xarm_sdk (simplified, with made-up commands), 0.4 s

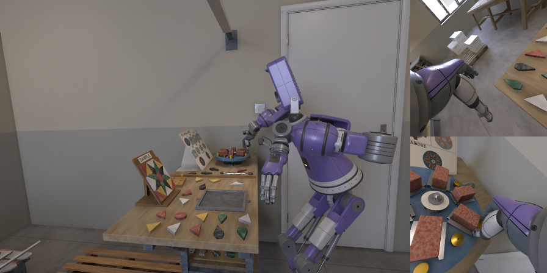R 183 -594 84, 0 0 -100, 18 -98 0, 5, tips 15 33 124, 16 62 125, 7 45 63, -10 43 56. L 415 423 158, 0 0 -100, -64 -77 0, 96, tips 15 12 123, 21 -106 124, 4 -106 125, -13 -107 122. Base. Camera 726 1174 480, -13 -98 -15, -99 13 -5
right.set_servo_cartesian([182.9, -594.1, 83.6, -180.0, 0.1, 10.4])
right.set_gripper_position(49)
right.move_thumb(14.9, 33.0, 124.5)
right.move_index(15.6, 62.5, 125.1)
right.move_middle(6.6, 44.6, 62.6)
right.move_ring(-9.9, 42.6, 56.1)
left.set_servo_cartesian([415.0, 423.0, 158.4, 179.8, 0.1, -40.1])
left.set_gripper_position(850)
left.move_thumb(15.1, 12.0, 123.1)
left.move_index(21.1, -105.7, 124.2)
left.move_middle(4.0, -106.3, 125.3)
left.move_ring(-12.5, -106.9, 121.6)
base.move(0.0, 0.0, 0.0)

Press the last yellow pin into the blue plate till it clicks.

right.set_servo_cartesian([189.3, -590.6, 118.0, -179.9, -0.3, 11.6])
right.set_gripper_position(153)
right.move_thumb(14.8, 24.6, 124.5)
right.move_index(15.6, 69.8, 125.1)
right.move_middle(6.6, 43.9, 68.2)
right.move_ring(-9.9, 41.4, 61.6)
left.set_servo_cartesian([415.0, 422.9, 158.6, 179.8, 0.1, -40.1])
